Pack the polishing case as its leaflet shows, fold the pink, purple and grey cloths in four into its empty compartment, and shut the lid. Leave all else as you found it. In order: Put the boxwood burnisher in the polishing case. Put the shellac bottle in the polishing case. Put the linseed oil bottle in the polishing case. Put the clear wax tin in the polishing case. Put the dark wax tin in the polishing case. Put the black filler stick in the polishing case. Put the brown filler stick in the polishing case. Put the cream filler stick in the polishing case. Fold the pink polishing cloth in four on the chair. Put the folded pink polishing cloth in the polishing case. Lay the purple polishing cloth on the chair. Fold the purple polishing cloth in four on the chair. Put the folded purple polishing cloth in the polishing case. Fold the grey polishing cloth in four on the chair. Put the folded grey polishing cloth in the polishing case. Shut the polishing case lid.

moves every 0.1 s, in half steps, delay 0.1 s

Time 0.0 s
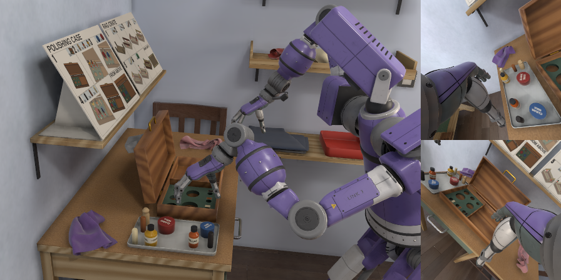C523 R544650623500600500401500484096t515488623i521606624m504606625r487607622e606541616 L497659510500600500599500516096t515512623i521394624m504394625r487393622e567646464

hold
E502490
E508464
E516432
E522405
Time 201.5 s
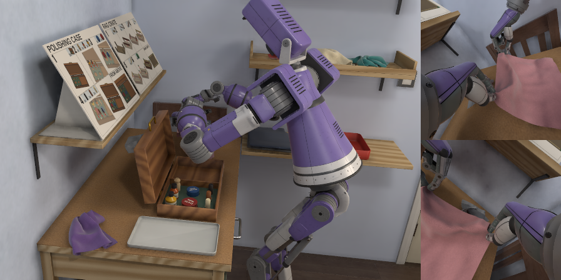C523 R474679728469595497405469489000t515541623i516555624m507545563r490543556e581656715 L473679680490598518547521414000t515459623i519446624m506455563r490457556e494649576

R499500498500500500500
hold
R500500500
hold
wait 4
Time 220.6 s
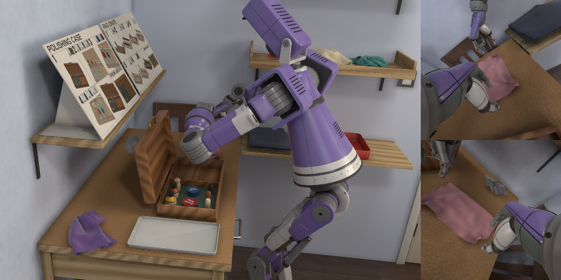C523 R512692726503600500400503491032t515514625i515579625m506543574r490540566e605658719 L501691673500600497502497400028t515483624i515423625m506456574r490460566e494649579

R469530475501508494500 L479540536496500501500
R483528485501504497500 L487534521496500501500
R493526493 L496528508
R499524498 L501524502
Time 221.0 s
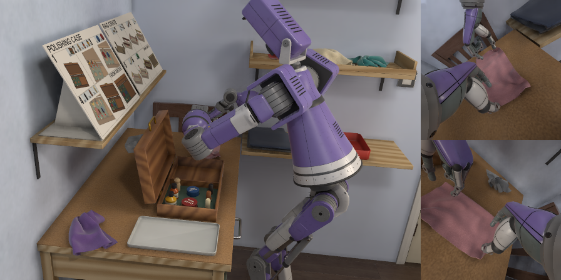C523 R506699721507600500400507496032t515514625i515579625m506543574r490540566e600660716 L497699680501600492501492400028t515483624i515423625m506456574r490460566e495650585

R500520500 L500520500
R500516500 L500514500
R500512500 L500512500
R500508500 L500508500
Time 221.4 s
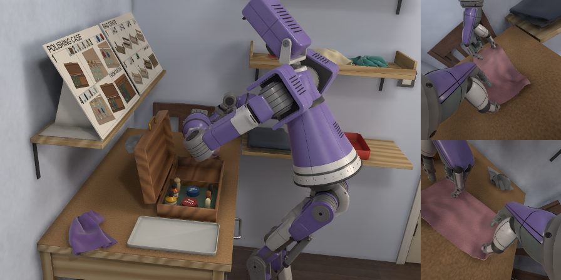C523 R506703721507600500400507496032t515514625i515579625m506543574r490540566e600661715 L497703680500600493502493400028t515483624i515423625m506456574r490460566e496652585

R500504500 L500504500
hold
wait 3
R497502499 L497500499
R493502500 L496500501
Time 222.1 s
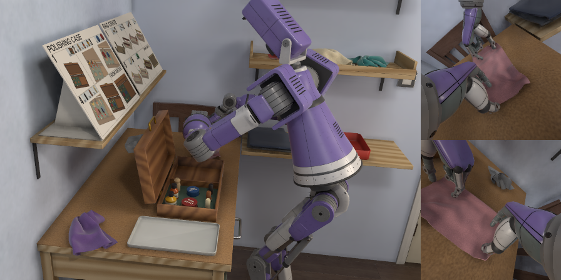C523 R506704721507600500400507496032t515514625i515579625m506543574r490540566e600662715 L497704680500600493502493400028t515483624i515423625m506456574r490460566e497652585

R491500501 L493500500
R490500500 L491500501
R488502501i499502500 L491500501
R488502501 L493500500
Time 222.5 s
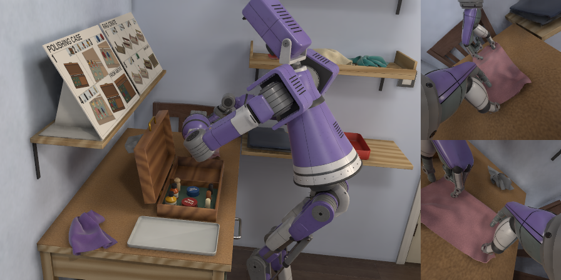C523 R504704721507600500400507496031t515514625i515578625m506543574r490540566e598662714 L496704680500600493502493400028t515483624i515423625m506456574r490460566e496652585

R490500500 L493500500
R490500500 L490500500
R488500501i500502500 L490500500
R488502501i500502500 L491502501
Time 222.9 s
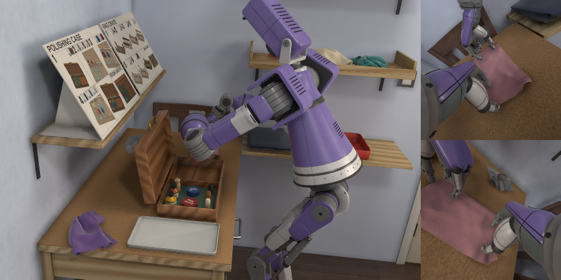C523 R502704721507600500400507496031t515514625i514579625m506543574r490540566e595661714 L494704680500600493502493400028t515483624i515423625m506456574r490460566e496651585

R490502500 L491502501
R490500500 L493500500
R490500500 L492500498i500500501
R490502500 L492500498e494492499
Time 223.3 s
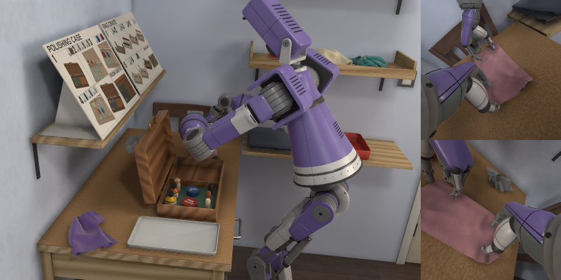C523 R500704721507600500400507496032t515514625i515579625m506543574r490540566e593661714 L492704680500600493502493400028t515483624i515423625m506456574r490460566e496651586

R490502500i501502500 L493502500
R493500500 L496502501
R496502501 L497502499
L497502499
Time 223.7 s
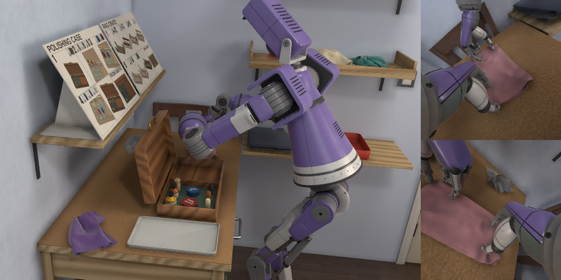C523 R498704721507600500400507496032t515514625i515580625m506543574r490540566e592661713 L491704680500600493502493400028t515483624i515424626m506456574r490460566e495650586

hold
Ri500502501
hold
R500500500 Li499499499
R500498500 L498498501
R498496501i499501500 L498494501
R498490501 L500486500
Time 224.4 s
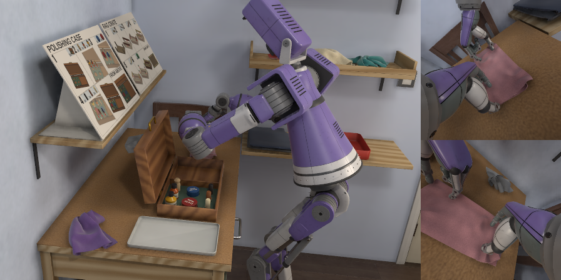C523 R498703721507600500400507496033t515514625i515580626m506543574r490540566e591661714 L491703680500600493502493400029t515483624i515423625m506456574r490460566e495650586

R500482500i500499500 L503480498
R500478500 L512482497506498501500i501501501
R500480500 L521488495510498500500
R501480502 L532494493512498499500
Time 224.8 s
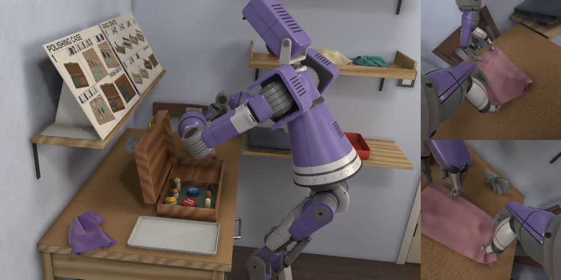C523 R498700721507600501400507496032t515514625i515580626m506543574r490540566e591660715 L492700680500600495503495400029t515483624i515423625m506456574r490460566e495650583

R504480502 L538500491513498501500
R506478501499498506500 L529506493510498500500
R507474503498494511500 L517510496
R510476508498492511500 L507510500503500501500
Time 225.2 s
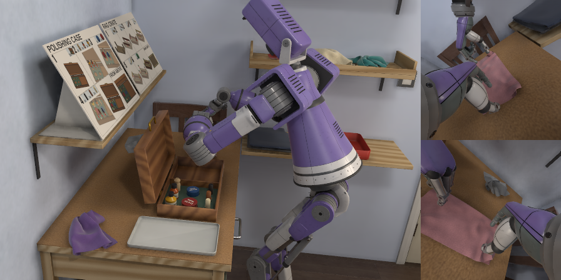C523 R499695721504600500400504495032t515514625i515580626m506543574r490540566e594659716 L499700678500600503504503400028t515483624i515424626m506456574r490460566e497653578

R513476508499492513500 L503512501
R512476507497494514500 L502514499
R512476507499492513500 L502514499
R512478507499492513500 L500512500
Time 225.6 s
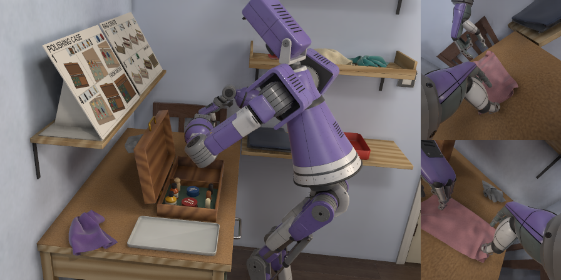C523 R501689723494600499401494489032t515514625i515580626m506543574r490540566e599658718 L500703678500600504504504400028t515483624i515424626m506456574r490460566e498654578

R512478507498494511500 L498512501
R508484504498496508500 L500508500
R505492504499496506500 L500506500
R501496502
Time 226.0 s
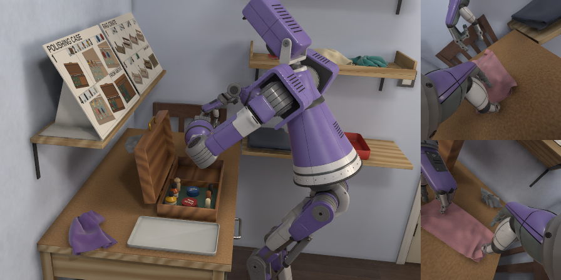C523 R503685724487599498402487485032t515514625i515580626m506543574r490540566e603658719 L499704678500600504504504400029t515484624i515424626m506456574r490460566e499655578

hold
hold
R500500500 L502508499t500499500
L500508500500500500500t500497500i500502499
Lt500495500i500506499
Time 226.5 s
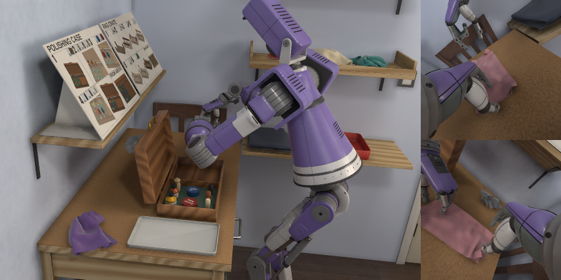C523 R503685724486599498402486484032t515514625i515580626m506543574r490540566e604658719 L499704679500600504504504400028t515484624i515424626m506456574r490460566e499655578

L499508503t501489499i501511498m500500497r500500497
Lt501483497i501515497
L501508504t501482497i501513497m500500497r500500497
L500506507t501480496i501511497m500500497r500500497
